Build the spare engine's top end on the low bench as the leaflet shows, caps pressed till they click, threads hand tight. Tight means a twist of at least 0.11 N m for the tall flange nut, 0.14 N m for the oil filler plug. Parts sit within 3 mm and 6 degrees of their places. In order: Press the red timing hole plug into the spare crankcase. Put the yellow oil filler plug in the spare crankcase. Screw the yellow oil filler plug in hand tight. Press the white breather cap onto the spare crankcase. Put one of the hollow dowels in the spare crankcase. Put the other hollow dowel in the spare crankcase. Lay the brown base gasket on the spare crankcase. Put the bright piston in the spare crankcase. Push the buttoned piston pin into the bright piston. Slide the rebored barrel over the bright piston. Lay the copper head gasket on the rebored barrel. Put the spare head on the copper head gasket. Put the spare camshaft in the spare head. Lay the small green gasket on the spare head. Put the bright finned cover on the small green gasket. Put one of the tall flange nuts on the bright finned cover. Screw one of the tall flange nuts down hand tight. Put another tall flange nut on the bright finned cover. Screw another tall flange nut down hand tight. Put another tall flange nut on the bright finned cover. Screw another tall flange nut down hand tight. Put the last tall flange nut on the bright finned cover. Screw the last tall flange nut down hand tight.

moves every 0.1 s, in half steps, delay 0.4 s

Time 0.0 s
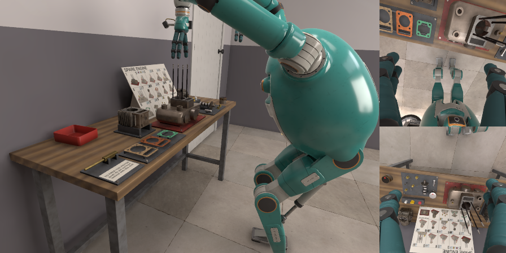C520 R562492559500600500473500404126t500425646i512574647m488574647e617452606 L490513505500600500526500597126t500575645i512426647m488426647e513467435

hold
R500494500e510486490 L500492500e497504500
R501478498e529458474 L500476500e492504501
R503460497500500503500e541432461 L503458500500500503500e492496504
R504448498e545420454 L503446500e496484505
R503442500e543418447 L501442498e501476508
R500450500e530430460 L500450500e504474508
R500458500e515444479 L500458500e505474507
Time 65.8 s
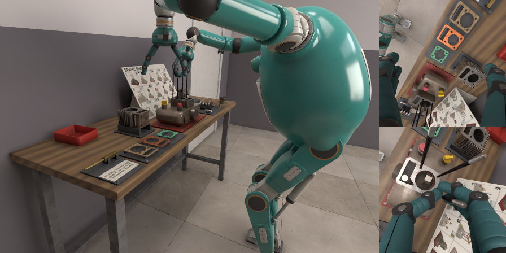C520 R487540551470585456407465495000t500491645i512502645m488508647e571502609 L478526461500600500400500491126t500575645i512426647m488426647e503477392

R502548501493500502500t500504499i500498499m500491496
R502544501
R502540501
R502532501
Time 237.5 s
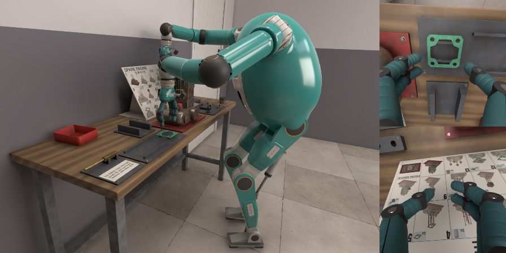C520 R466541599500600501453501412025t500478645i512520647m488520646e520488650 L478582484500600499457499410066t500543646i512459646m488459647e519521422

L500524500
L500514500
hold
hold
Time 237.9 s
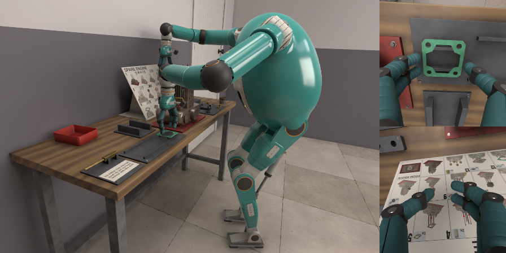C520 R466541599500600501453501412025t500478645i512520647m488520646e520488650 L479590483500600499457499410066t500542646i512459646m488459647e520524422

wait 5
Lt500495500i500505500m500505500
hold
Lt500495500i500505500m500505500
Lt500495500i500505500m500505500
Lt500495500i500505500m500505500
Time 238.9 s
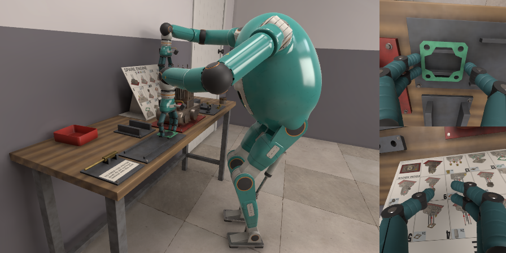C520 R466541599500600501453501412025t500478645i512520647m488520646e520488650 L479591483500600499457499410066t500542646i512459646m488459647e521525422

Lt500495500i500505500m500505500
Lt500495500i500505500m500505500
L501502498t500499500i500501500m500505500
Lt500497500i500502500m500502500
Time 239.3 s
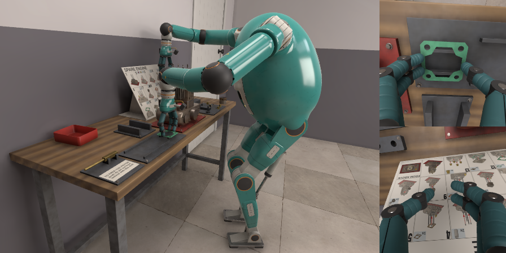C520 R466541599500600501453501412025t500478645i512520647m488520646e520488650 L479591484500600499457499410053t500536646i512465647m488465647e521525423

Lt500493498i500504499m500504499
Lt500492498i500505499m500505499
hold
hold
L499464502
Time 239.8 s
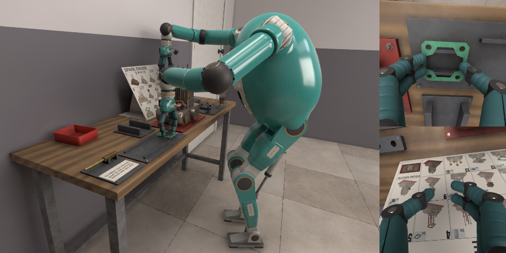C520 R466541599500600501453501412025t500478645i512520647m488520646e520488650 L479591483500600499457500410050t500534646i512467647m488467647e521525422

L499426504
L497398516
L500390528
L499386543
L500388551e451446535
L499390556e447422537
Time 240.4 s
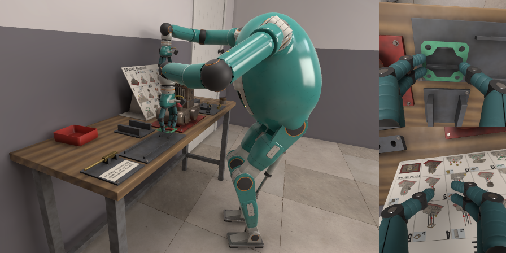C520 R466541599500600501453501412025t500478645i512520647m488520646e520488650 L479581484500600499457499410050t500534645i512467647m488467647e518520422

L499390558e449406541
L499392558e455402543
L499392558e464398545
L501394560e470404550
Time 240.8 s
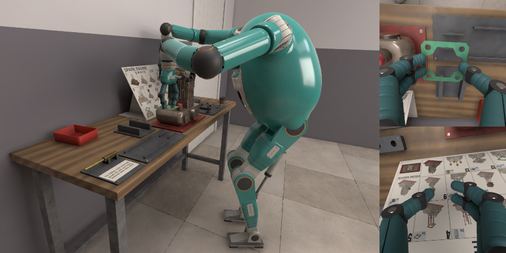C520 R466541599500600501453501412025t500478645i512520647m488520646e520488650 L479560492500600499457499410049t500533645i512467647m488467647e511512426

L503396567e476410558
L513418583e478418572
L523440598500498500500t500495500i500505500m500504500e480430582
L534472607t500500502i500502501m500502501
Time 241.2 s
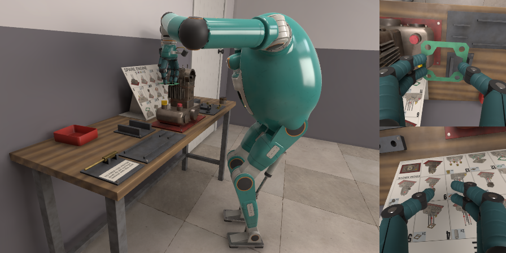C520 R466541599500600501453501412025t500478645i512520647m488520646e520488650 L478534506500600499457499410047t500532645i512468646m488468646e500486438

L530488591t500498502i500503501m500504501
L515500545t500497501i500504501m500504501
Lt500495500i500505500m500505500
L500500497t500494500i500505500m500506500
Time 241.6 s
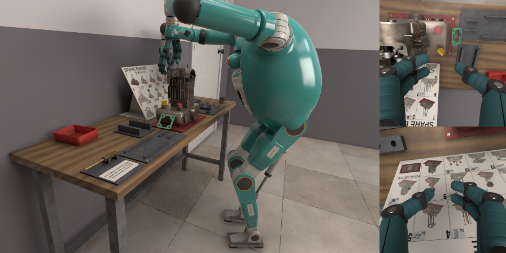C520 R466541599500600501453501412025t500478645i512520647m488520646e520488650 L482518525500600499458499409036t500526644i512473646m488473646e495472456

Lt500494500i500506500m500506500
Lt500495500i500505500m500505500
Lt500494500i500505500m500506500
Lt500495500i500506500m500506500
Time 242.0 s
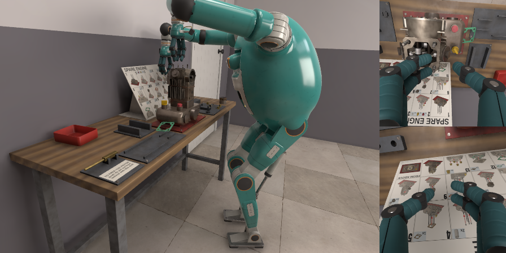C520 R466541599500600501453501412025t500478645i512520647m488520646e520488650 L485517534500600499458499409030t500523646i512476647m488476647e494472461

Lt500495500i500505500m500506500
Lt500494500i500506500m500506500
Lt500495500i500506500m500506500
Lt500495500i500506500m500506500
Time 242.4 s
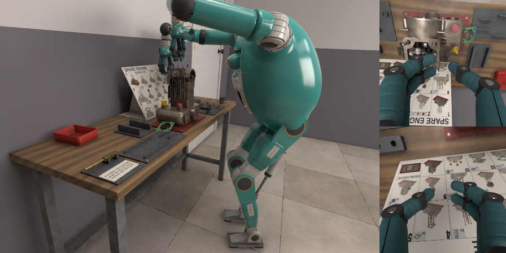C520 R466541599500600501453501412025t500478645i512520647m488520646e520488650 L485517533500600499458499409015t500516646i512483647m488484647e494472461

Li500503500m500503500
L492500478501510498500t500511500i500491500m500490500
L477500443505528497500t500520500i500482500m500481500
L465508410511546493500t500527500i500475500m500476500
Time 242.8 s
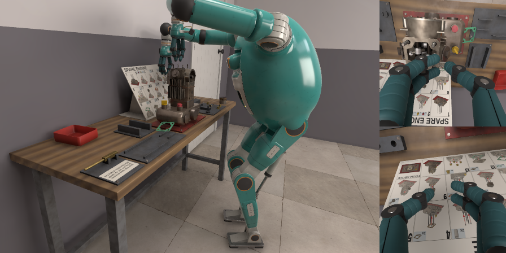C520 R466541599500600501453501412025t500478645i512520647m488520646e520488650 L485517533500600499458499409004t500510646i512488647m488490647e494472461

L456520392512558492500t500526500i500474500m500474500
L455546397513566493500
L458574415517568495500m500489499e529552426
L464600433518568497500e526558442
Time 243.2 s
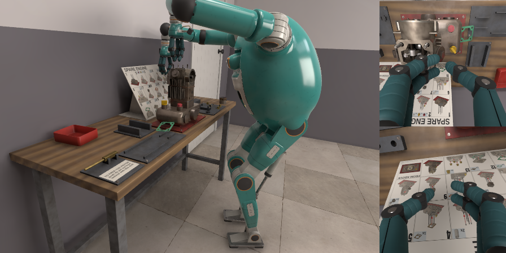C520 R466541599500600501453501412025t500478645i512520647m488520646e520488650 L482517528501600501450501414015t500517646i512484647m488485647e495474455

L467614448518564497500e521564461
L475622461518562499500e517568475
L478624470520562501500e517568483
L489624481522562502500e515568491
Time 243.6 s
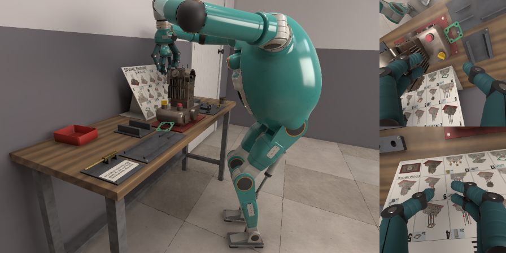C520 R466541599500600501453501412025t500478645i512520647m488520646e520488650 L473529505510599510414514451065t500542646i512459647m488460647e502486433

L501626496523560503500e513570500
L511612509522554505500
L517594517519546505500
L514560514512530504500
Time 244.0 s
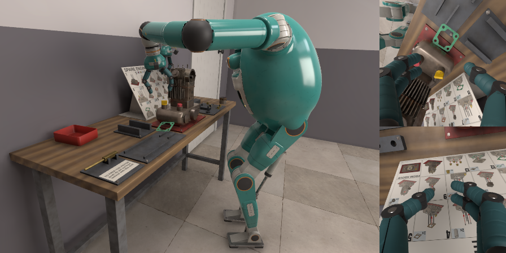C520 R466541599500600501453501412025t500478645i512520647m488520646e520488650 L468552498518597517402519491066t500542646i512459647m488459646e505497430

L508526506505512504500
hold
hold
L499502502m500499500
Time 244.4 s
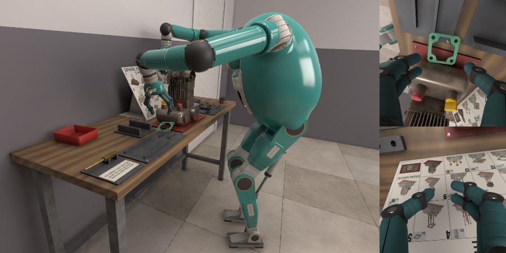C520 R466541599500600501453501412025t500478645i512520647m488520646e520488650 L471578500525594524408515536066t500542646i512459647m488459646e508513432

L502514504501500498500t500508499i500492499m500491500
L506526505504500498500
L506534505t500507500i500493500m500493500
L506534505503498500500t500503500
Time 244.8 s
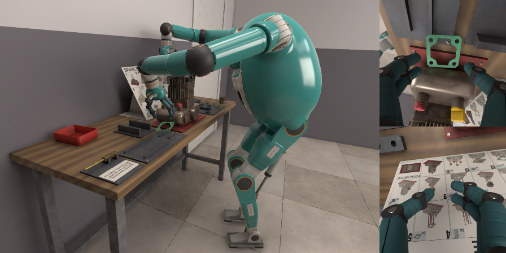C520 R466541599500600501453501412025t500478645i512520647m488520646e520488650 L471579500524594524409513538066t500542646i512459647m488459646e508513432

L506530505503498500500
L506528505503500500500
L507526508
L507524508
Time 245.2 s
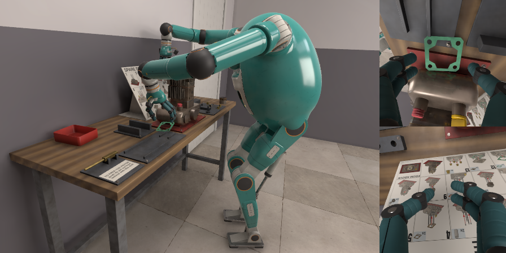C520 R466541599500600501453501412025t500478645i512520647m488520646e520488650 L472585501525593526409514538082t500550645i512451646m488451647e509517433

L505516504
hold
hold
hold
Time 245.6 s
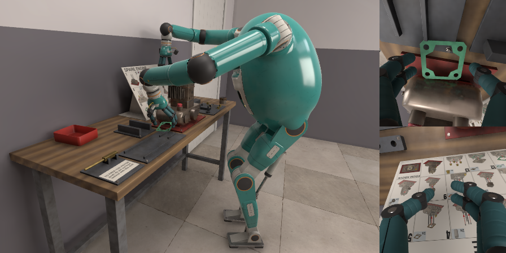C520 R466541599500600501453501412025t500478645i512520647m488520646e520488650 L474590502525593528409513538083t500551645i512450647m488451647e510520433

Lt500493500i500505500m500505500
hold
Lt500495500m500505500
Li500505500m500505500
Li500505500m500505500
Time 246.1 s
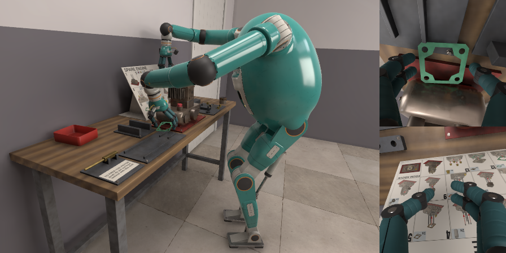C520 R466541599500600501453501412025t500478645i512520647m488520646e520488650 L474592503525593528409513538081t500549645i512451647m488451647e510521434

Lt500499500i500505500m500505500
Lt500501500i500505500m500505500
Lt500499500i500501500m500501500
Lt500494500i500502500m500502500
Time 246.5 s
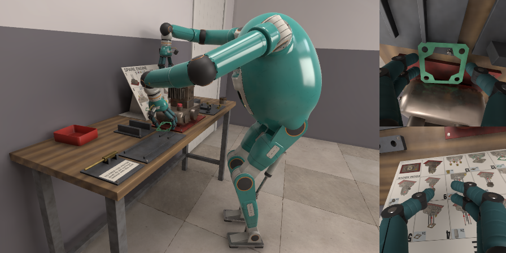C520 R466541599500600501453501412025t500478645i512520647m488520646e520488650 L474592503525593528409513538071t500545645i512457647m488457646e510521434

Lt500491500i500503500m500503500
Lm500504500
Lt500492499i500505499m500506499
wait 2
Li500505500m500505500
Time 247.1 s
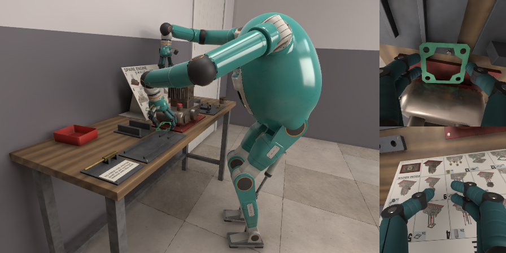C520 R466541599500600501453501412025t500478645i512520647m488520646e520488650 L474592503525593528409513538068t500544646i512459647m488459647e510521434

L500496500501500498500
L500488497508500496500
L498476496t500495500i500504500
L497464495502500501500t500495500i500506500m500506500e497476487
L496440492495502506500t500494500i500506500m500506500
L494422488491502508500t500497501i500503500m500503500
L495442491t500496501i500505500m500505500
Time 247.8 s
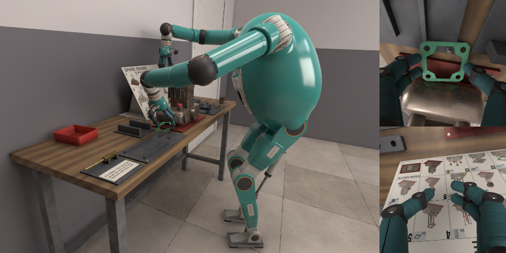C520 R466541599500600501453501412025t500478645i512520647m488520646e520488650 L474590502526591531409513539058t500538645i512462647m488463646e510520432

L498478496497500503500t500496500i500505500m500505500
L500500500t500495500i500505500
Lt500495500i500505500m500505500
R500500500 L500500500t500495500i500505500m500505500
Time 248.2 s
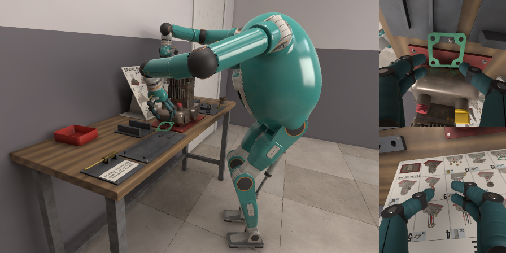C520 R466541599500600501453501412025t500478645i512520647m488520646e520488650 L473577500522594527408510539049t500533645i512467647m488468646e509512429

Lt500495500i500505500m500505500
Lt500495500i500505500m500505500
Lt500495500i500505500m500505500
Lt500495500i500505500m500505500
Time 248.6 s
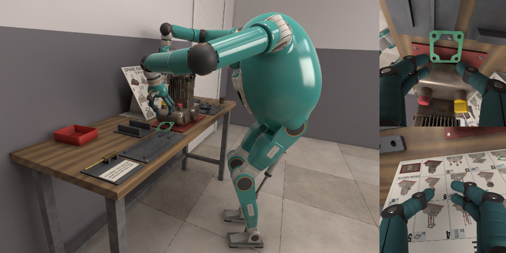C520 R466541599500600501453501412025t500478645i512520647m488520646e520488650 L473576500521594527408510539038t500528645i512473647m488473646e509512429

Lt500495500i500505500m500505500
Lt500495500i500505500m500505500
Lt500495500i500505500m500505500
Lt500495500i500505500m500505500
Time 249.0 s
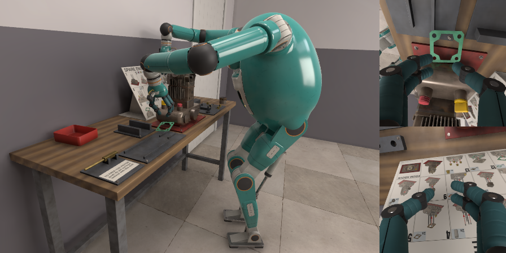C520 R466541599500600501453501412025t500478645i512520647m488520646e520488650 L473576500521594527408510539028t500523645i512478647m488478646e509512429

Lt500495500i500505500m500505500
Lt500495500i500505500m500505500
Lt500495500i500505500m500505500
Lt500495500i500505500m500505500
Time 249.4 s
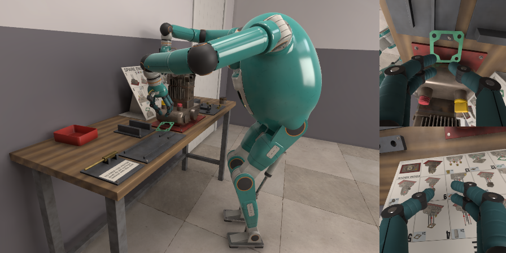C520 R466541599500600501453501412025t500478645i512520647m488520646e520488650 L473576500521594527408510539015t500516645i512484647m488485646e509512429

L500502500t500504500i500497500m500496500
L499512502t500514500i500487500m500487500
L500524503500500497500t500523500i500478500m500478500
L499530504499500494500t500527500i500474500m500474500
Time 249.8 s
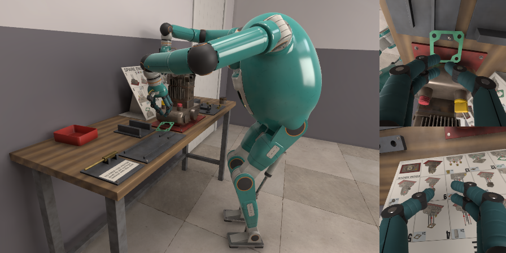C520 R466541599500600501453501412025t500478645i512520647m488520646e520488650 L473576500521594527408510539005t500511645i512489647m488489647e509512429

L497530503499500494500t500522500i500477500m500477500
L497532503
L499532504500500497500
L502528504500500497500
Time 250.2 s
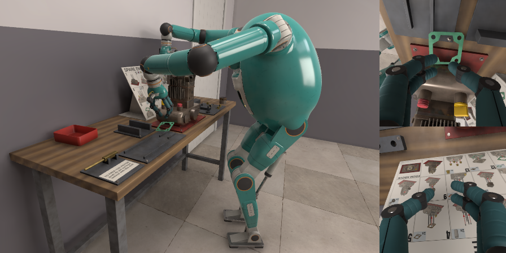C520 R466541599500600501453501412025t500478645i512520647m488520646e520488650 L473579500522594527408510539024t500521646i512480647m488481647e509513430

L502524504
L503522505
L505520504500500500500
L503512503
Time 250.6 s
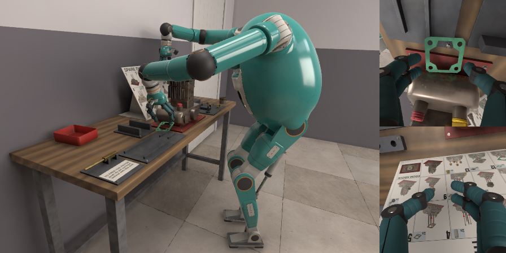C520 R466541599500600501453501412025t500478645i512520647m488520646e520488650 L473586501525593527409514539067t500542646i512459647m488459647e509517433

hold
hold
Lt500497500i500503500m500503500
Lt500495500i500505500m500505500
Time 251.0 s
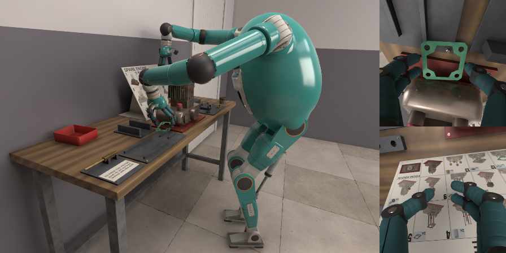C520 R466541599500600501453501412025t500478645i512520647m488520646e520488650 L473591502526593527409514539068t500543646i512458647m488458647e509520434

hold
Lt500495500i500505500m500505500
Lt500495500i500505500m500505500
Lt500495500i500505500m500505500
Lt500495500i500505500m500505500
Lt500495500i500505500m500501500
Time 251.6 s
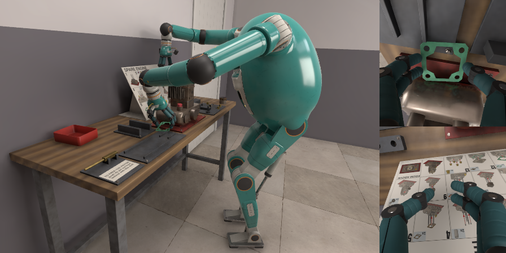C520 R466541599500600501453501412025t500478645i512520647m488520646e520488650 L473591502526593527409514539061t500539646i512461647m488462647e509520434

Lt500495500i500506500
Lt500497499i500502499m500502499
Lt500494499i500505499m500505499
Lt500493498i500506498m500506499
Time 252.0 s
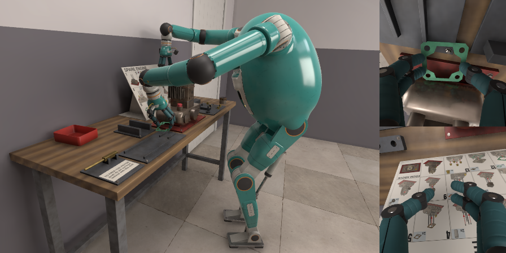C520 R466541599500600501453501412025t500478645i512520647m488520646e520488650 L473591502526593527409514539051t500534646i512466647m488466647e509520434

Li500506499
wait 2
L498494499508500496500
L500488497515500494500
L498484496515500494500
L497478495511500496500
L496462492503500500500
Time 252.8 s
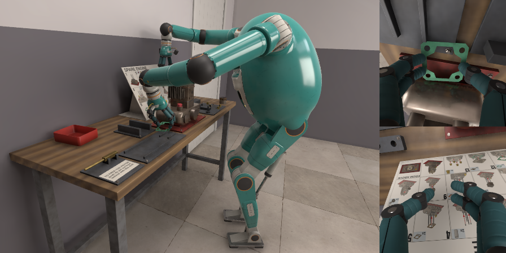C520 R466541599500600501453501412025t500478645i512520647m488520646e520488650 L473590502527592529409514539051t500534645i512466647m488466647e509520434

L496446489493502505500
L494432488488502508500e490452484
L495422491488502508500e490446484
L500412497487502510500e489444488
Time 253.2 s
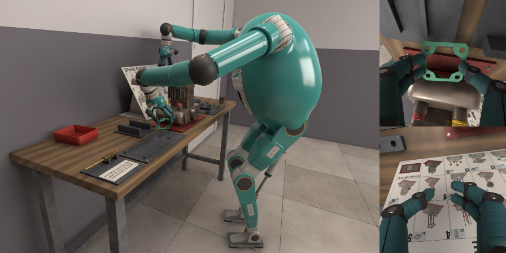C520 R466541599500600501453501412025t500478645i512520647m488520646e520488650 L473585501529589536410514540051t500534645i512466647m488466647e510519431

L504402508484502513500
L509388518483502515500
L510378523480502515500
L510372526480504515500
